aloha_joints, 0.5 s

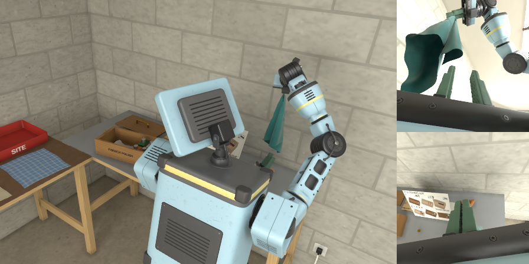R joints 132 13 -59 72 70 -95 -141, 537 -41 652, 75 25 -61, 32 -95 0, 2. L joints 34 -8 -36 85 -1 51 -158, 453 -64 343, 23 -33 91, -83 -55 1, 28. Torso joints 498. Base. Camera -804 -409 1137, 75 45 -48, 54 -84 6
[0.596, -0.131, -0.634, 1.476, -0.023, 0.891, -2.756, 0.26, 2.303, 0.226, -1.031, 1.257, 1.230, -1.661, -2.457, 0.02, 0.498, 0.000, 0.000, 0.000]

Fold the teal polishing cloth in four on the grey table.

[0.544, -0.094, -0.608, 1.582, -0.075, 0.777, -2.730, 0.21, 2.346, 0.173, -1.096, 1.235, 1.151, -1.742, -2.285, 0.03, 0.498, 0.000, 0.000, 0.000]
